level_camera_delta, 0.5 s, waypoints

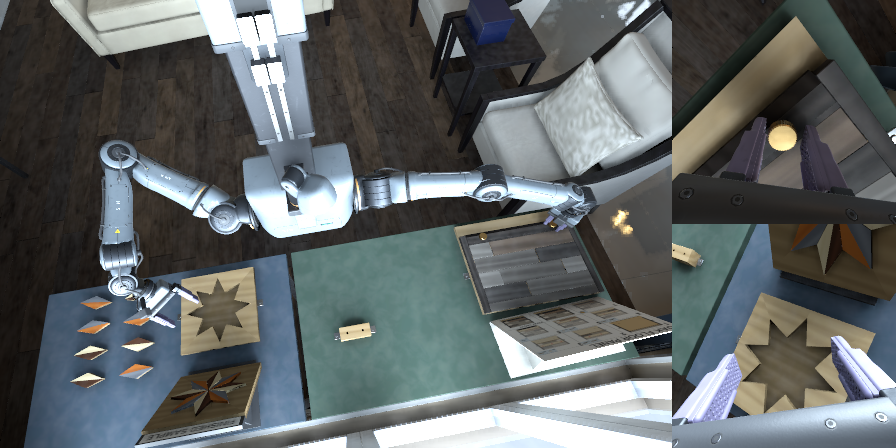R -526 1113 203, 51 82 -27, -69 20 -69, 94. L 801 1277 557, 7 100 0, 73 -5 -68, 37. Base. Camera 1331, -3 91 41, 100 4 0

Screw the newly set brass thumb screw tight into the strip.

R500500500 L500500500492378500500 B500500500
